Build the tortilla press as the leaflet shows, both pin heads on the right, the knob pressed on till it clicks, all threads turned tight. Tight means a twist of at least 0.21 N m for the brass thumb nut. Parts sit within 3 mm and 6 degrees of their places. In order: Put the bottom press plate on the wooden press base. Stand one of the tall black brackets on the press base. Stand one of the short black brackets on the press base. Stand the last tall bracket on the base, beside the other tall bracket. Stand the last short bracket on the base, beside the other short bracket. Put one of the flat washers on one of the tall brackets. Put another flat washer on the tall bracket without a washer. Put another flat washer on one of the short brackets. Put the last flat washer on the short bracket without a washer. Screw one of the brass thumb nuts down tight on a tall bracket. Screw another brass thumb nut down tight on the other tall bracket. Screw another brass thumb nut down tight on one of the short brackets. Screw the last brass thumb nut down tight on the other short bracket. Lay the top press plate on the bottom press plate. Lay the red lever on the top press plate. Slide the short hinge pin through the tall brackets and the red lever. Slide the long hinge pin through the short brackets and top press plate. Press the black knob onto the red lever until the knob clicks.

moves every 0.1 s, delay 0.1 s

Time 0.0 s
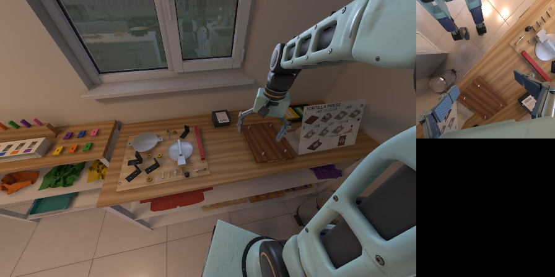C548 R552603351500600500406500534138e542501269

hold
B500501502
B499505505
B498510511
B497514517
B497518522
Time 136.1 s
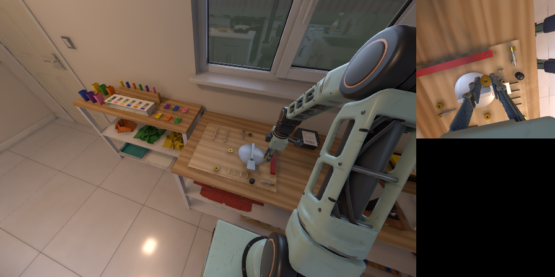C548 R584656358500600500471500404026e565520304

R547495474500491500500
R547495474500491500500
R547495474500491499500
R548495474500491499500
R548495474499492500500
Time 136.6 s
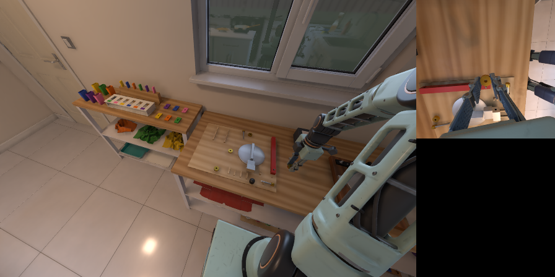C548 R607653345501600500486500401026e578518293

R547495473499492500500
R546496473500491499500
R547496473500491499500
R548496474500491500500
R548496474500491500500
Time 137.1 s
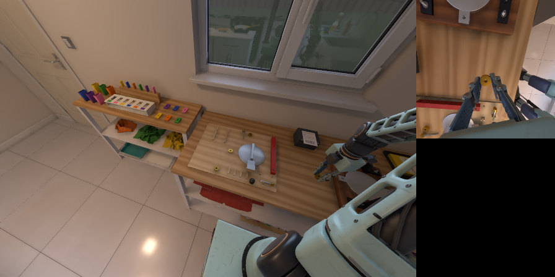C548 R636651328500600500505500400026e590520283

R547497473500491499500
R547497473500491499500
R547498474500492499500
R545500475500492499500e520515489
R540503478500492499500e518515491
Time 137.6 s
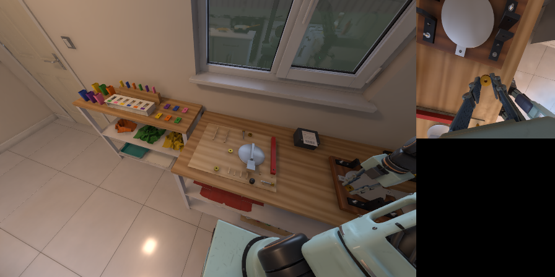C548 R662649313500600500521500402026e602526273

R532505482500494499500
R521509488500496499500
R511512493500497500500e513512491
R505511498e509509493
R502508499e504505498
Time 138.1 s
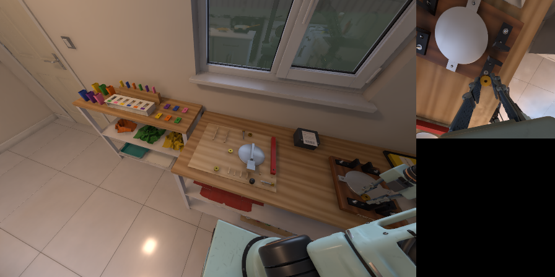C548 R674654306500600500530500405026e611534268

R500504501e501502500
hold
hold
R499508500500497500500e504505496
R499515500500494500500e509510493
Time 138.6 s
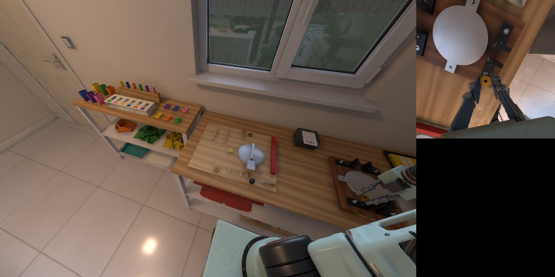C548 R675656306501600500531500405026e612536268

R500517500500493500500e509510494
R500515500500494500500e508510495
R499512500e507509495
R499510500500499500500e505507496
R500508500e504505498
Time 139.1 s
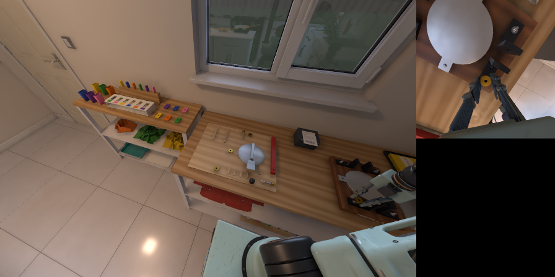C548 R674664306500600500540500408026e617541265

R500507500
hold
hold
R500501499500523500500
R500501499500547500500
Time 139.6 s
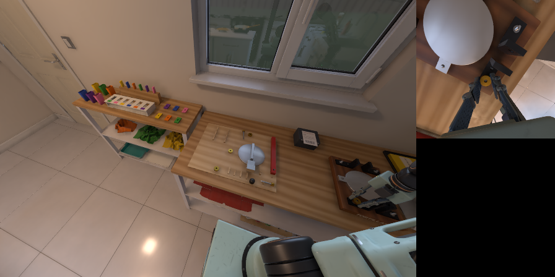C548 R674666306500600500536500407026e618543264

R500501499499556500500
R500501499499555500500
R500501499500556500500
R500501499499556500500
R500501499499556500500
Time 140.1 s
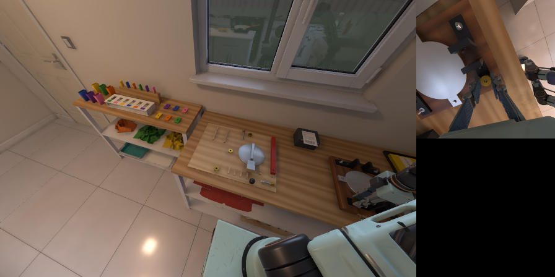C548 R674666306500600500437500422026e615541273

R500501499500555500500
R500501500500556501500
R500501500499555501500
R500501500499555500500
R500501500500555500500
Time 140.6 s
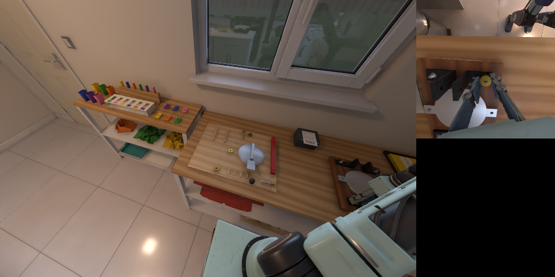C548 R674666306499600499401500516026e611540282

R500501500500555501500
R500501500500555501500
R500501500500555500500
R500501500499555500500
R500501500500556501500
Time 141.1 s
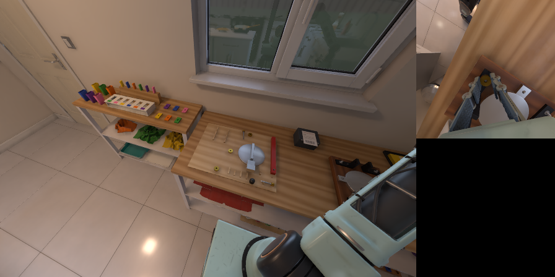C548 R674666306499600500464500593026e607541291

R500501500500556500500
R500501500500556500500
R500501500500555500500
R500501500500555500500
R500501500500555500500
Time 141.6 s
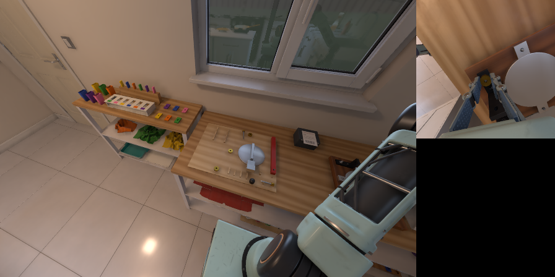C548 R674666306499600501556499583026e603544299

R500501499500555501500e492511518
R500501499500555501500
R500501499499555500500
R500501499499556500500
R500501499499555501500
